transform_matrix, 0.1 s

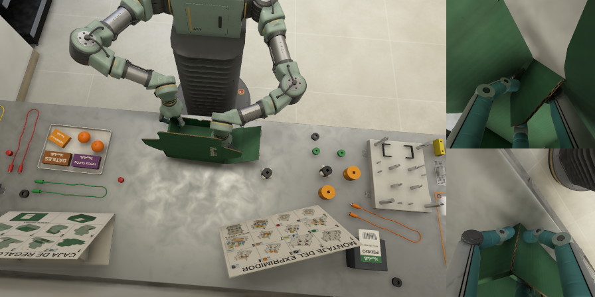R 451 -117 29, 17 2 -99, -32 95 -3, 18, tips 0 -19 143, 8 7 140, -15 15 143. L 570 89 20, 16 -1 -99, 97 -17 16, 0, tips 0 6 146, 9 -4 144, -5 -2 145. Base. Camera 912 102 1149, -30 0 -95, -7 100 2
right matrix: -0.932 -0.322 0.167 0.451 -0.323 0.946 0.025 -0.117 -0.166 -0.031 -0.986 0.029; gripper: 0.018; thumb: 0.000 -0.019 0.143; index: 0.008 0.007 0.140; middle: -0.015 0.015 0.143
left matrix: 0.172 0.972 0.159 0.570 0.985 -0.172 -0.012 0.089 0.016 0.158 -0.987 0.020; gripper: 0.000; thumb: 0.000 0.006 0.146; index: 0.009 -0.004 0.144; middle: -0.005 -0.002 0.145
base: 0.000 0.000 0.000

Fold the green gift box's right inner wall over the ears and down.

right matrix: -0.930 -0.331 0.162 0.451 -0.324 0.944 0.070 -0.123 -0.176 0.012 -0.984 0.021; gripper: 0.003; thumb: 0.000 -0.006 0.136; index: -0.003 -0.002 0.131; middle: 0.002 -0.002 0.132
left matrix: 0.164 0.977 0.133 0.570 0.986 -0.164 -0.010 0.090 0.012 0.133 -0.991 0.010; gripper: 0.026; thumb: 0.000 -0.016 0.131; index: -0.019 0.011 0.123; middle: 0.021 0.012 0.123
